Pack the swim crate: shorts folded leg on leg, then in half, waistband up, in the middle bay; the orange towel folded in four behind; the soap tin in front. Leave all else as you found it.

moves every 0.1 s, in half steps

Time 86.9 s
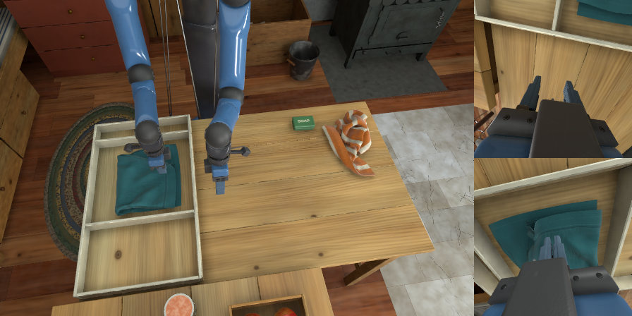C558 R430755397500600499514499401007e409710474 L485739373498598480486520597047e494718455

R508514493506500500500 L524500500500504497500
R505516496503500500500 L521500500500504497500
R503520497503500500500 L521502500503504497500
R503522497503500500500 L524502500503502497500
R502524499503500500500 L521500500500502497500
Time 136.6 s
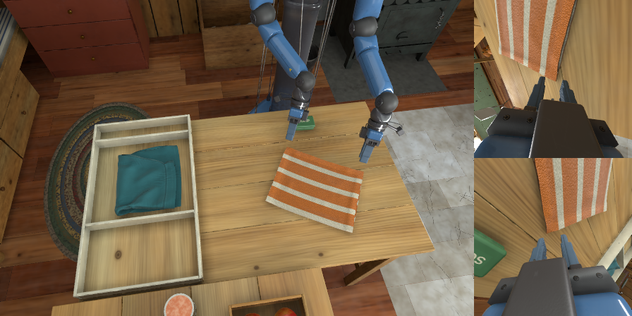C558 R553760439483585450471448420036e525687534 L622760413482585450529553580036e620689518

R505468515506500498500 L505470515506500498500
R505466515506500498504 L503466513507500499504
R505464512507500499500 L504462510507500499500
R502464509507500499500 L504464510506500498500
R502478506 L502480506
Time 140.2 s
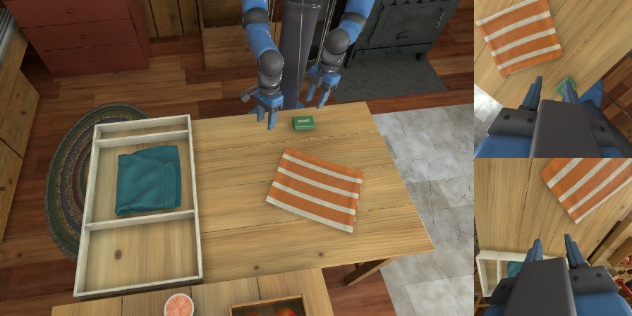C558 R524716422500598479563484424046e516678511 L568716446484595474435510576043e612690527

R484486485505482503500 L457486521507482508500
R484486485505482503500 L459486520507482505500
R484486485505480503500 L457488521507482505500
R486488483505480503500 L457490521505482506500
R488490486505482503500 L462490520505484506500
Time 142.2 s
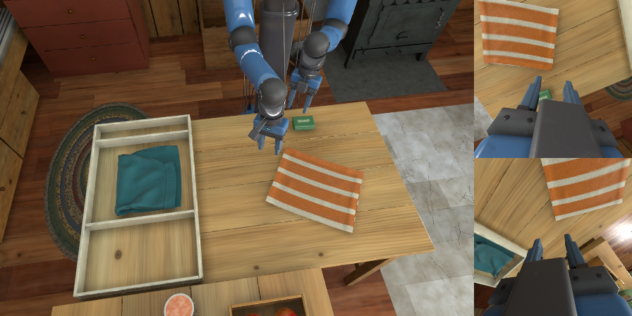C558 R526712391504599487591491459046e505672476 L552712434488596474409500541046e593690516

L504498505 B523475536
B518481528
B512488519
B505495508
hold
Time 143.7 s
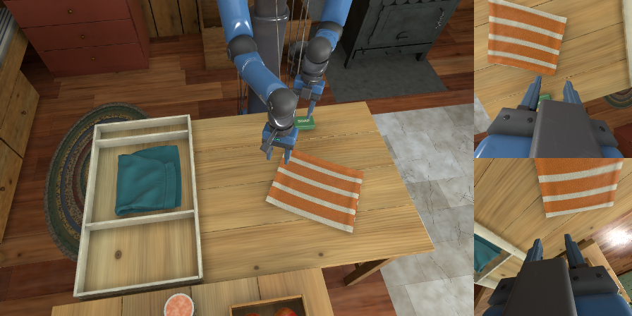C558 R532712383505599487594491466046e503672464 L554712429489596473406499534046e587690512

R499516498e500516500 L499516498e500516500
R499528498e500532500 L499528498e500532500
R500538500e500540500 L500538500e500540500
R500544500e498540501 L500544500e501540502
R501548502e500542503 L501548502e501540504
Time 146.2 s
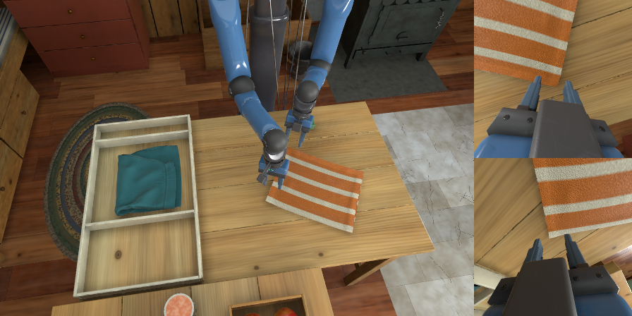C558 R532755383505599487594491466046e503716464 L554755428489596473406499534046e587733512

R500502500 L500502500
R500510494502500499500 L498512501506500495500
R499520490503502497500 L495522504509502489500
R498524489505502496500 L494524502511502488500
R498524491505502496497 L494524502512500490497
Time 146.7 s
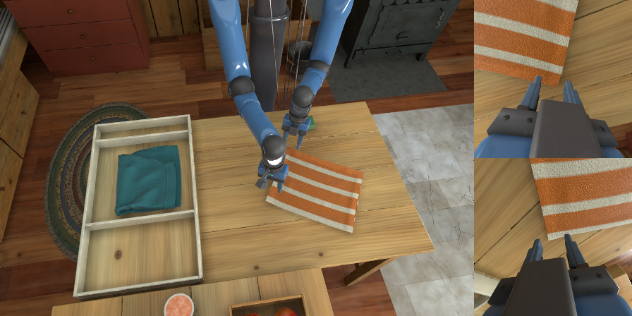C558 R531760381507599490593490465046e503714462 L553760429496598480406504535046e585733509

R498522491505502496500 L494524502511500488500
R499520493503502495500 L495522504511502488500
R500520494503502495500 L497520503514502488500
R500520494505502496500 L497520503514502488500
R499518496503502497500 L498518501511502488500
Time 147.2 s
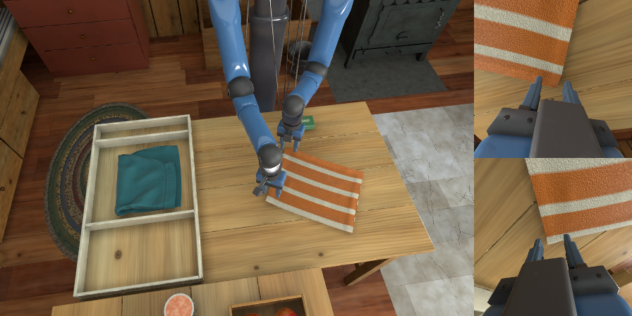C558 R531766379511599494592488463043e502712459 L552766430508599491408510537043e581731504

R500518497503502497500 L500518500509502489500
R500518500 L498516501506500495500
R500516500 L500514503
R498516501 L500514500500500500500
R500514500 L500514500
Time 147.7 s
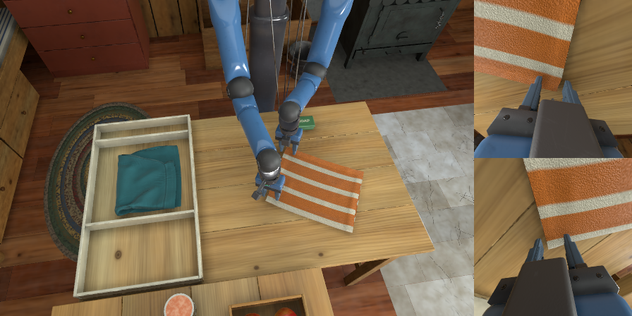C558 R531770379512599495592487462043e502712458 L552771430511599495408512538043e580730502

R500514500 L500514500
R500514500 L500514500
R500514500 L500512500
R500512500 L501512502
R500512503 L501510502
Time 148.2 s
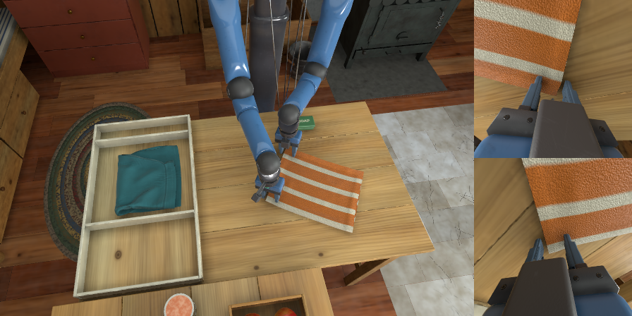C558 R531774379512599495592487462043e502712458 L552775430511599495408512538043e581731503

R501512502 L500508500
R500506500 L498506501
hold
hold
R500506500500500500495 L500504500501500502495
R500506500501500502491 L500504500501500502490
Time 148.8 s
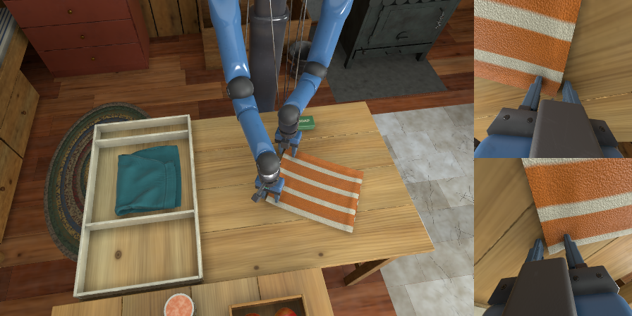C558 R531775379512599495591487462043e502712458 L552775430511599495408512538043e581731503

R502506499500500500500 L502504499
R504506499499500498487 L504504499500500497486
R504504499500500497500 L504504499
R503506500500500497495 L504504499500500497494
R504506499499500498500 L504504499
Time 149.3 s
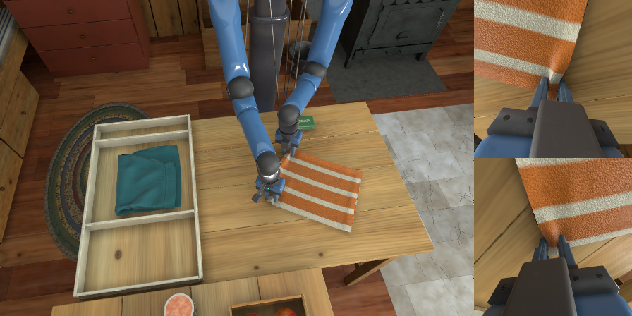C558 R532775378514599494591485462024e502711458 L553775429514599494409515538024e580731503

R504506499499500498495 L504506499499500498496
R504506499499500496500 L506504498499500496500
R503506500499500496496 L504504499499500496496
R504506499499500496500 L506504498499500496500
R504506499499500496495 L506504498499500496494
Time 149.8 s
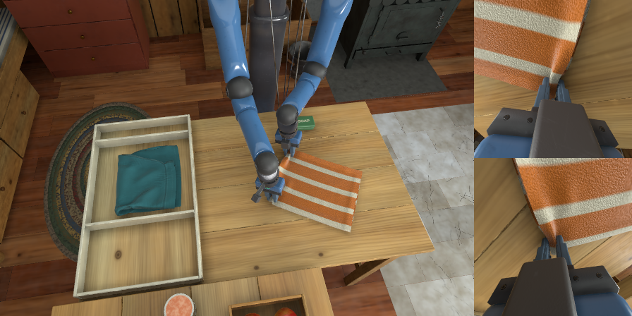C558 R533775378518598492590481462014e501712459 L554775429517598492409519538014e580731503

R506504498499500496500 L506504498499500496500
R506504498499500498493 L506504498500500497493
R506504498500500500493 L509504498500500497493
R506504498501498502494 L507504499500500500494
R506504498500498500494 L506504498500500500494
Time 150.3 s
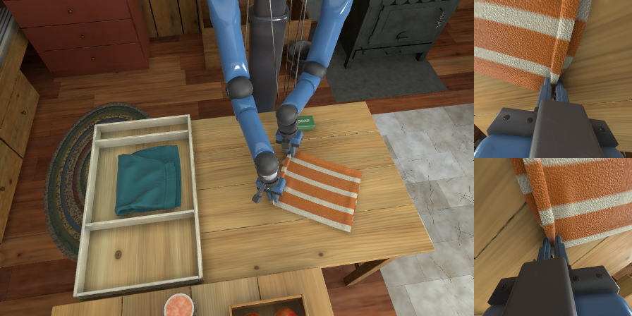C558 R534775377519598492590479463010e501712459 L555775428519598492410521538011e580731503

R506504498500500500495 L506504498500500500494
hold
L504504499
hold
hold
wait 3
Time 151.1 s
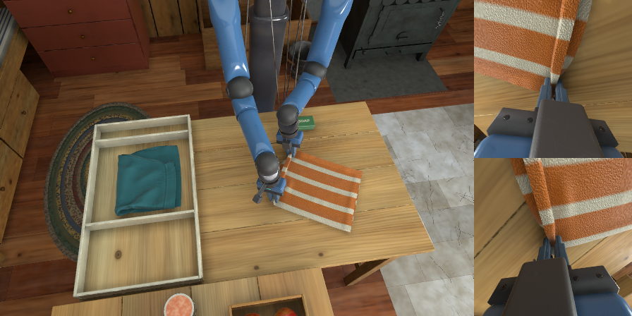C558 R535775377520598492590479462010e502712458 L556775428519598491410521537011e580731503

R504492499497502497500 L507492499496502498500
R507480499496504493500 L513480497490504495500
R509472498496504493500 L516474497488506495500
R506470498496504493500 L515470495488506495500
R505468496496504490500 L515468493486506493500
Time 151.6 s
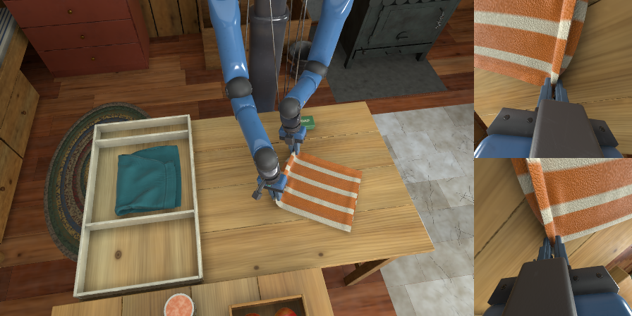C558 R537769377526596488587472460010e501714461 L559768427522596481412528539010e582732506

R503466495496506490500 L513466491485506495500
R500464494495506491500 L512464490486506496500
R500464494495504491500 L514464488488506495500
R502462493494508490500 L515462487489508491500
R499460493492512488500 L517460486490510488500
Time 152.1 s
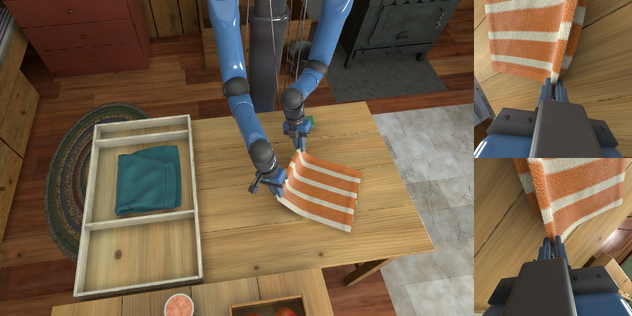C558 R537758375534592481581461456010e498716462 L563758423526591468417539541010e583732508

R498456491492514488500 L517456483490512488500
R495454488492514488500 L517452477490514488500
R494452487490514488500 L519452473490514488500
R495450485490516488500 L519450473490512488500
R493450485492516488500 L521448472490512488500
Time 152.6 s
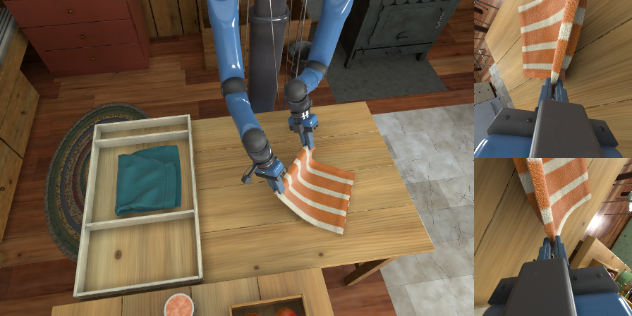C558 R536745372541585468569448450009e496718465 L568745416531584455428552546010e582732506

R493450485492514488500 L519448470492514488500
R491448487490514488500 L515448468492514488500
R490448488490514488500 L515450468490512488500
R490450488492514488500 L514450470490512488500
R488452489491514489500 L509450471490512488500
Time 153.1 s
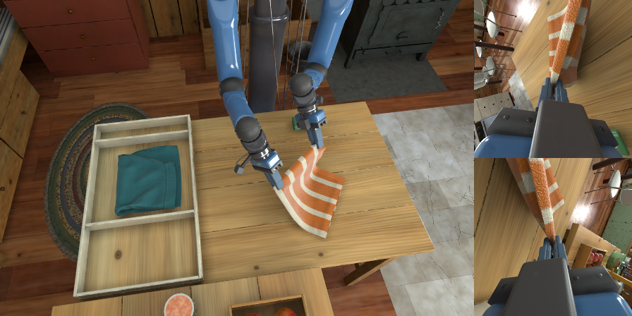C558 R534731368545577456556437446009e494719466 L572731408534576444441563550010e581730501

R487452491491516492500 L505450469491514489500
R485452492492516494500 L501452470493514492500
R483450493493516495500 L501452470495514494500
R481450493493516495500 L498450467495514494500
R479452491493516495500 L495450467493514492500
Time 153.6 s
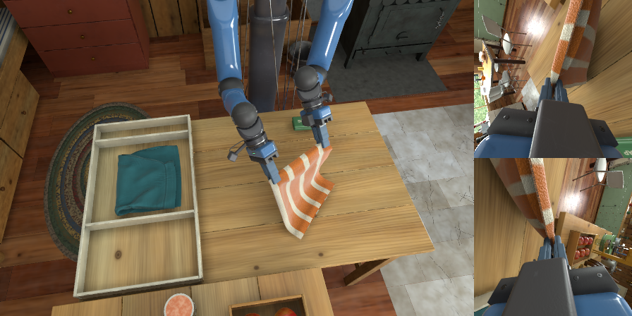C558 R529717366542571443544430444008e493719466 L572717399531570436452570553010e578727494

R477452491493516495500 L494450468495514491500
R475452492493516495500 L492452470495514491500
R474454494493516495500 L491454468495514494500
R475456495493516495500 L491456468495512494500
R475458495493516495500 L492458470493512492500
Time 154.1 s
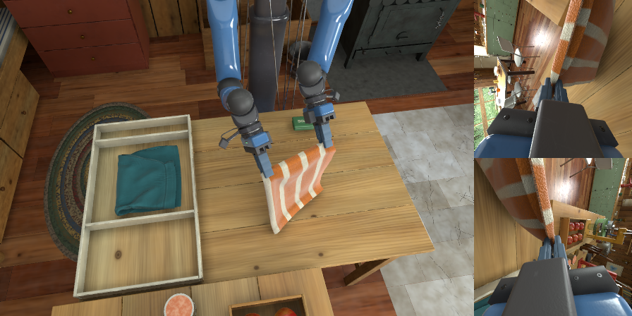C558 R522704364536565433532424443008e492718464 L570704390528564429465576555009e575723485

R475460495493516495500 L491460471493514492500
R476464494493516495500 L489462472495514494500
R476468494495514497500 L491466474496512495500
R476470497496512498500 L489470475498510494500
R475470495497512500500 L486472475499510496500
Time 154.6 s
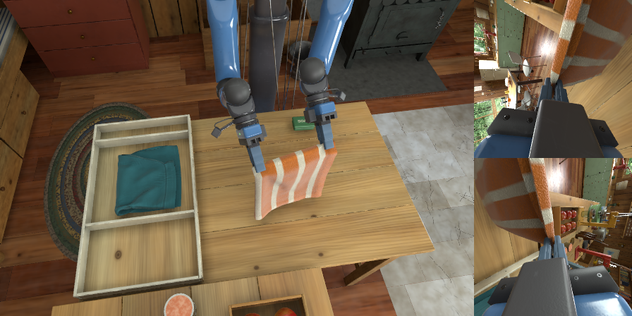C558 R516696363529561426523421443008e492717462 L567696383523561424475579556009e574719478

R475472495499512498500 L486470475497510497500
R476472497499512498500 L486472475499510496500
R476474497497512500500 L485474476499510496500
R478476496497512500500 L483476478497508497500
R476476497497512500500 L483476478497508497500
